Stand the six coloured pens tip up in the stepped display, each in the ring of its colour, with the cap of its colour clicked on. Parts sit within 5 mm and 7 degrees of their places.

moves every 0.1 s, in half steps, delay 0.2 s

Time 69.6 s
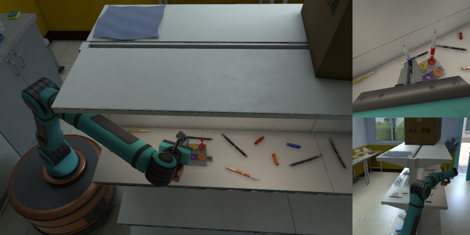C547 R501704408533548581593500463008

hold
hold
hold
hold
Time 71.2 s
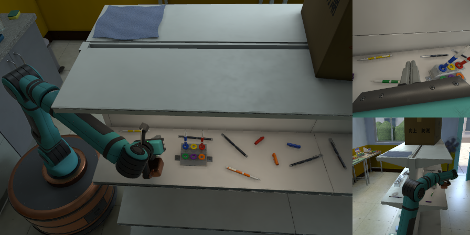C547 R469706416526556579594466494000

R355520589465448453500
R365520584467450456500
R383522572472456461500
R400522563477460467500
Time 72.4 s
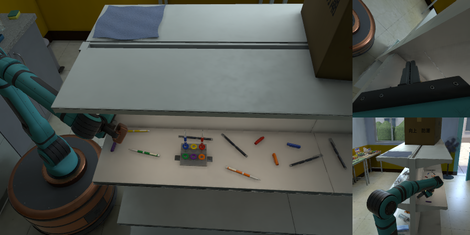C547 R424718445516573567549436558000

hold
hold
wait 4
R500512500
R500526500
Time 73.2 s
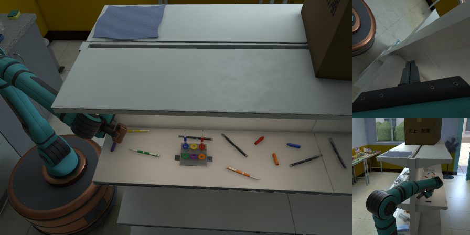C547 R423718445516573566549436559000

R500540500
R500542500
R504532499
R509520498
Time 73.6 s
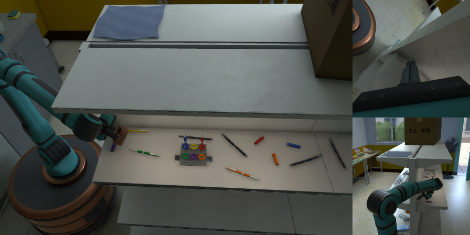C547 R424724445516573566549436559000

R514508499
R517502499
R520498499
R523498499
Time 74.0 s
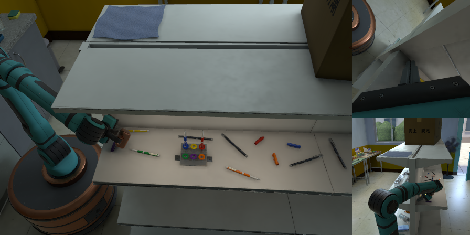C547 R426726444516573566549436559000

R523498499
R521498501
R520498499
R520498499
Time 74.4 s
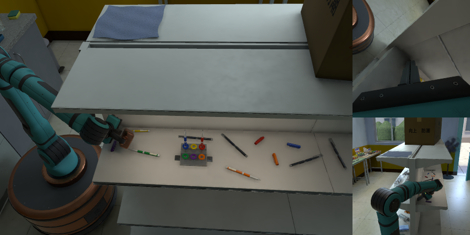C547 R430726444516573566549436559000

R516498494
R512498490
R506498485
R502498480
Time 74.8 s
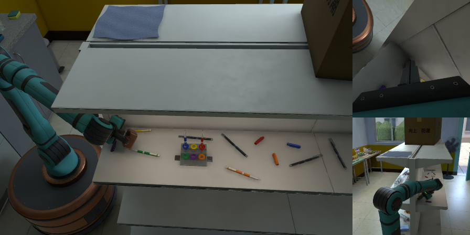C547 R433726443516573566549436559000

R499498480
R498496478
R498496478
R498498478
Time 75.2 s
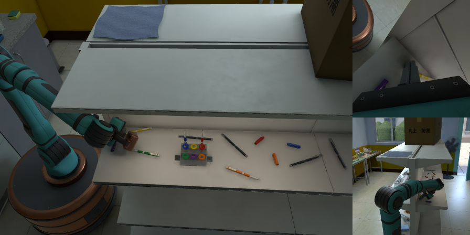C547 R433726440516573566549436559000

R499498477
R499498477
R499498477
R498498478
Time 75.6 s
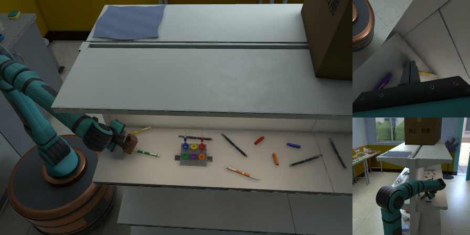C547 R433726436516573566549436559000

R498496481
R497492484
R498480491
R497468497
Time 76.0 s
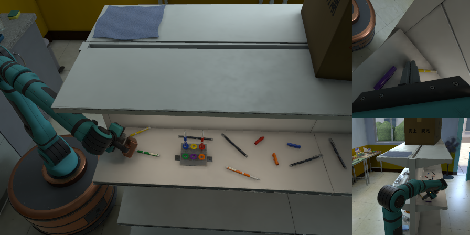C547 R433726433516573566549436559000

R497458503
R498456504
R498466504
hold
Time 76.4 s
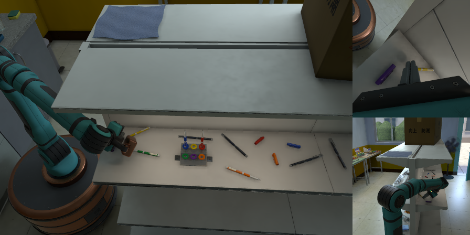C547 R433721432516573566549436559000

hold
hold
hold
R500498503500508503524
R501498502499518508500
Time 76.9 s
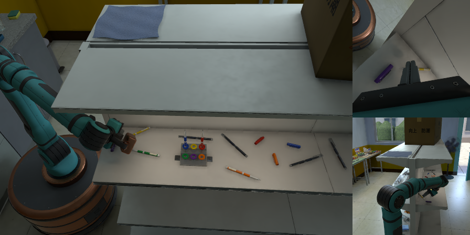C547 R433719432516573566549436559000

R507498502500534518500
R513500499500550527500
R517500497501568535500
R518500497502580541500
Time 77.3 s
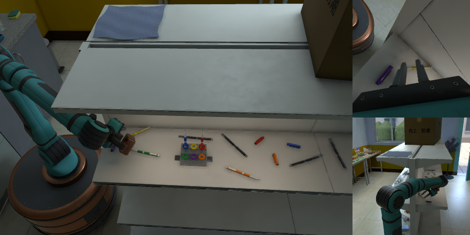C547 R434719432520574564562440551024

R519500496508588543500
R518500495510590545500
R518500495511590543500
R517498497511590542500
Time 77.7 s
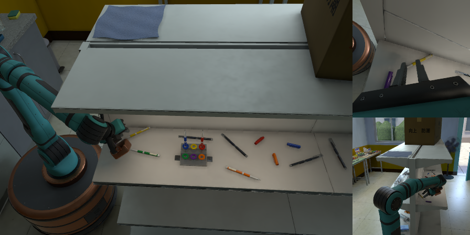C547 R438719432529578555589457515024

R516498499513592540500
R516498501512592539500
R515498503510594537500
R517498506509594535500
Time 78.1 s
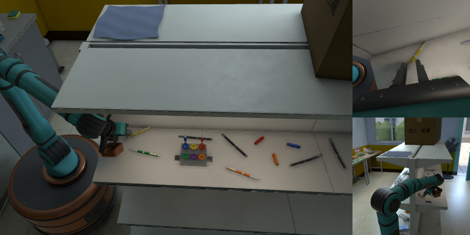C547 R441720431535582544592479466024

R515498512507590530500
R511496517505582525500
R507498517505564517500
R504498517502546510500
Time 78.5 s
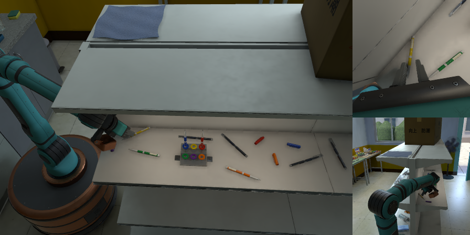C547 R443720432538588530567496426024

R502500511501526506500
hold
hold
hold
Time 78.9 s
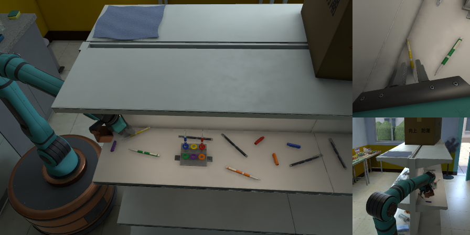C547 R444720434539589523550500414024

hold
R496502491500500500540
R497506477
R500508461
R507506453501500503500
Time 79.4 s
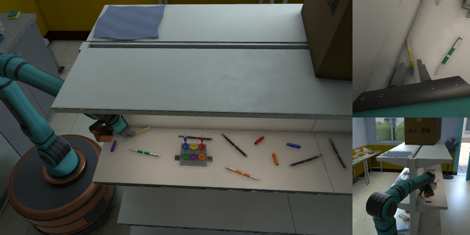C547 R444720433539589522550500413052

R516502468
R525496489502502501500
R525490512
R521486524499502497500
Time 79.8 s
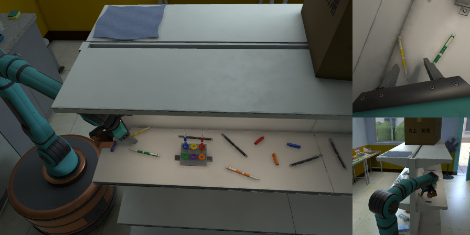C547 R446721428538590523550501413064

R511488520
R505492515499500497500
hold
hold
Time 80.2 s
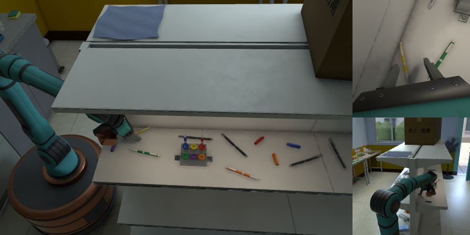C547 R449720431539589522549500413064

R497498501
hold
R497502501
R497510501
R498522499498500499500
R498536499
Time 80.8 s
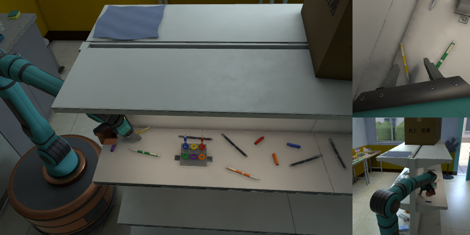C547 R449720431540589523549500413064

R498538499
R499532502
R499520502
hold
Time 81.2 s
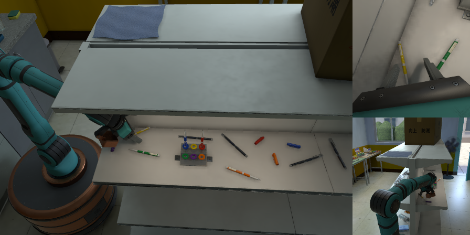C547 R449725431540589522549500413064

hold
hold
R497498501500500500481
hold
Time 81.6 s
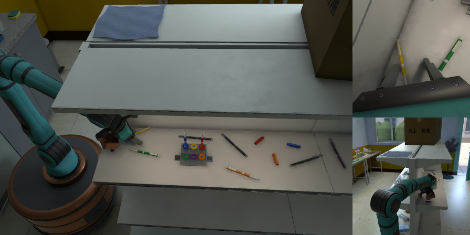C547 R449727431540589522549499413064

hold
hold
R497496501500500500480
hold
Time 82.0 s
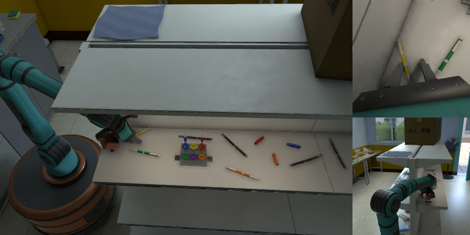C547 R449728431540589522549500413045

hold
hold
R499498502500500500483
hold
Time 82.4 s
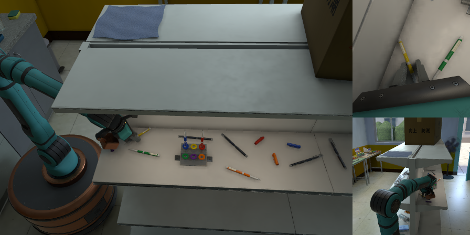C547 R449727431540589522549500413025

hold
hold
R497498501500500500497
R497498501500500500507
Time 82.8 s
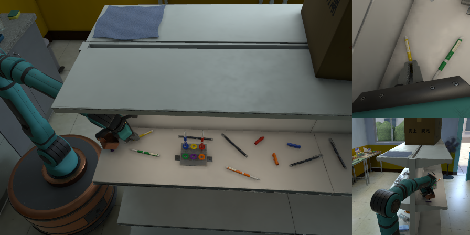C547 R449727431540589522549500413008

hold
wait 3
R499486502500500500505
R501472498501498498500
R511452488505490491500
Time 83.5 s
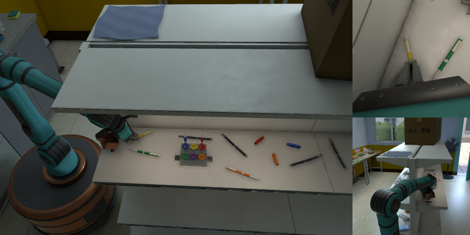C547 R449727431540589522549500413008

R525440477511480481500
R541438466514468471500
R552438459514458462500
R562438455509448452500
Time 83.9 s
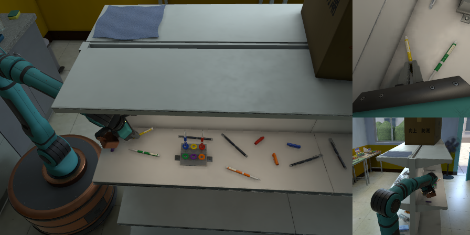C547 R452721429543586527555500416008

R567436453504440442500
R571432457498436436500
R572432460495434431500
R571434467490436426500
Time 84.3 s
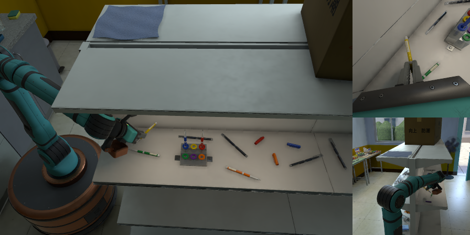C547 R461711422552573545575487435008

R568436471486438422500
R563436478483440420500
R560438483481442418500
R559440486481446417500
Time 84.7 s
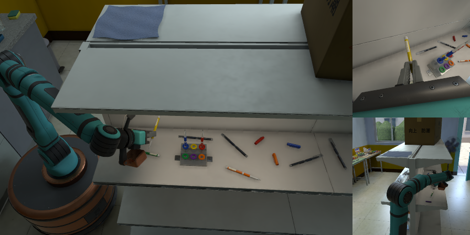C547 R473701416558554561581453465008

R557442489481450416500
R557444491479454415500
R555446492477458412500
R554448493475462411500
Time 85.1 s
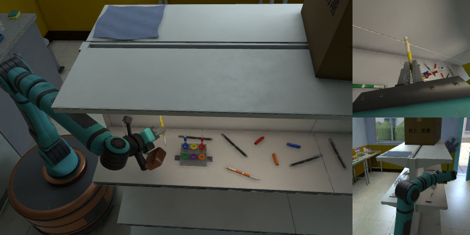C547 R482692413558535574558419494008

R553452493473464410500
R551456494470468410500
R551460495469470408500
R550466495466472410500
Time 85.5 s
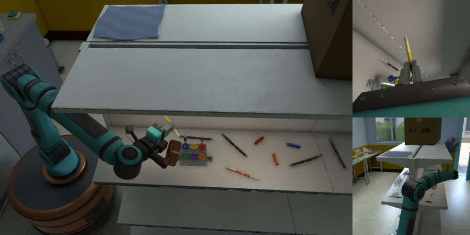C547 R492684411553518583507402517008

R549474494461474411500
R549486494456476414500
R548496492450476417500
R545508492445476421500
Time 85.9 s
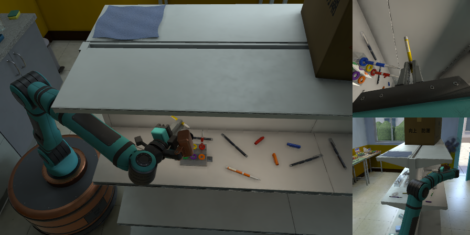C547 R500680410548511587463413532008

R540516491441476425500
R533526488436474430500
R525534487433472436500
R514542489433470445500
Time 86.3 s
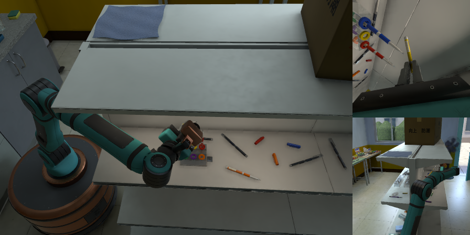C547 R507681408543518589427449546008

R504544495439470455500
R496540502451474470500
R494530505465480480500
R494518505480488490500
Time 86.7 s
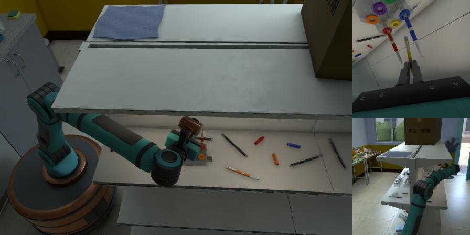C547 R510688406537537585411490544008

hold
hold
hold
hold
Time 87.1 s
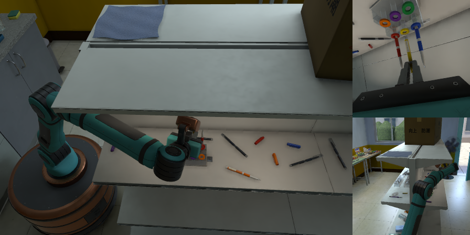C547 R509691407534545583407500538008

hold
hold
R497496503
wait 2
R497506503498500501500
R499514503
R499520503
R498522501
R496530502
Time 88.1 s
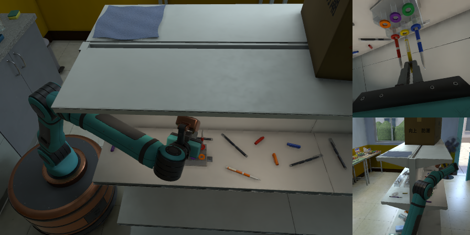C547 R509693407534546582407500538008

R496540502
R496546502
R498542501
R498528501
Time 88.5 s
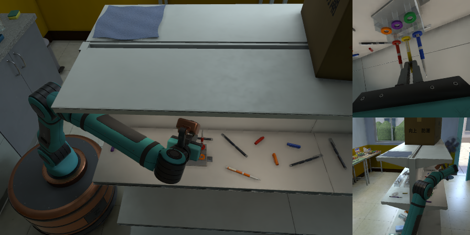C547 R509698407534546582407500538008

hold
hold
hold
hold
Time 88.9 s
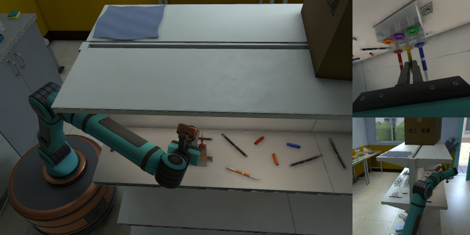C547 R509703407534546582407500538008

R497498503500500500510
R497498503500500500509
hold
R498496501
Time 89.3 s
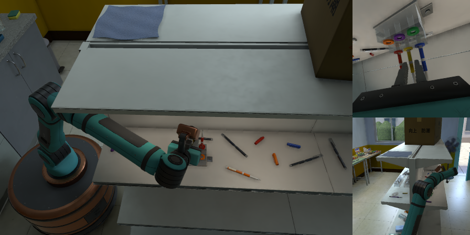C547 R509703407534546582407500538017

R498496501
hold
hold
hold
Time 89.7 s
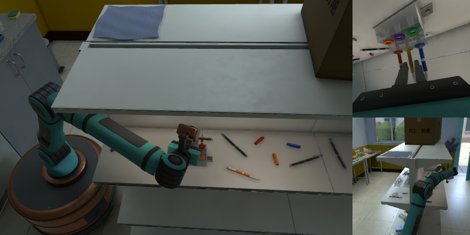C547 R509703407534546582407500538017

R492494490
R484492476
R466490458499502503500
R442490448499504507500
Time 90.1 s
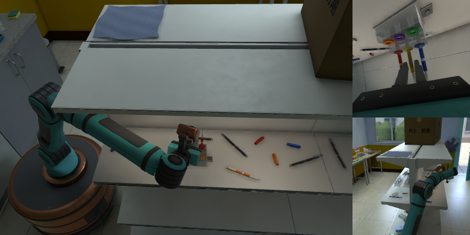C547 R509703406534546582407500538017

R407494452495510513500
R372502462491516521500
R343512480488520527500
R327518498484524532500
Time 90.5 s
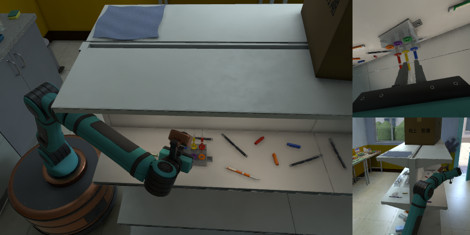C547 R497703398534549580409496542017

R324524514482526531500
R322526524479528529500
R323526531477530528500
R322526536474530527500
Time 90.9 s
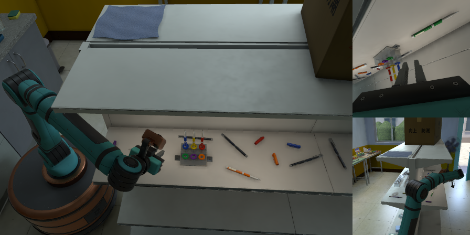C547 R470706398536561571418486555017

R325524542471530524500
R325520545466530522500
R326514546462530521500
R327506548459530518500
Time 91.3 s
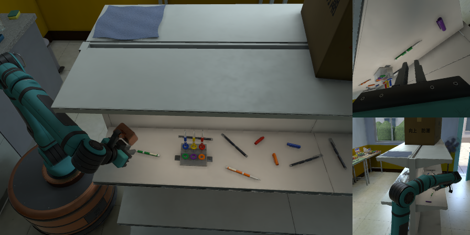C547 R442711404538575555430484570017

R327498548453530516500
R329488551447530514500
R335476554442528511500
R341466556439528507500
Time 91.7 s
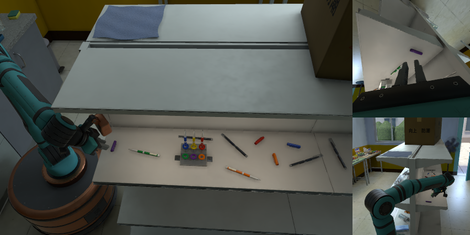C547 R415711412537588529444497583017

R352454563439528504500
R366448568441528498500
R400448573449526493500
R434452570461522488500
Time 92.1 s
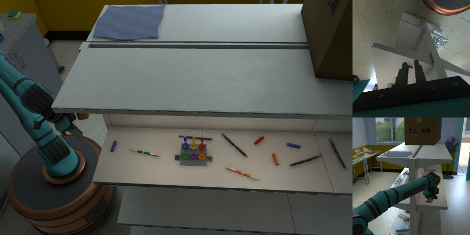C547 R392706421536593493457523587017

R465458567474520486500
R487464566484516482500
R502468565491514479500
R513468566495512477500
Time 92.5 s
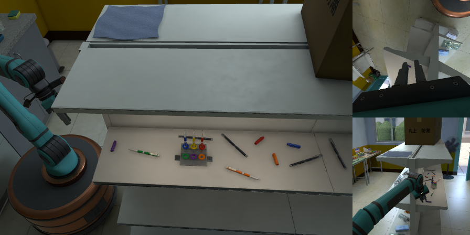C547 R383699433540587472470542586017

R520470567500512475500
R526470570503510474500
R529472571507508471500
R531470574511508470500
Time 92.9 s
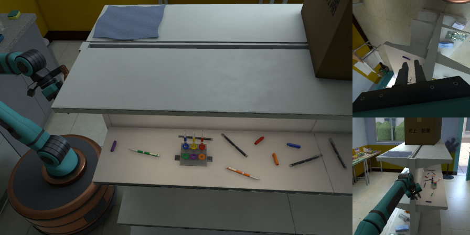C547 R386694443549581467482547586017

R535470577512506468500
R537470580515506466500
R539470585518506464500
R539468591521504461500
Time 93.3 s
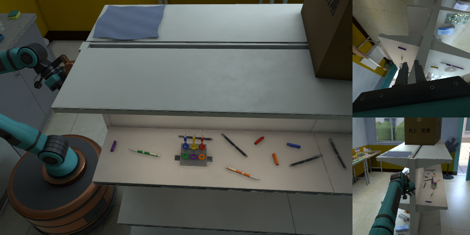C547 R390689455561573468493545589017

R540468596524504459500
R537466602528502458500
R536464607531500455500
R536464612534498454500
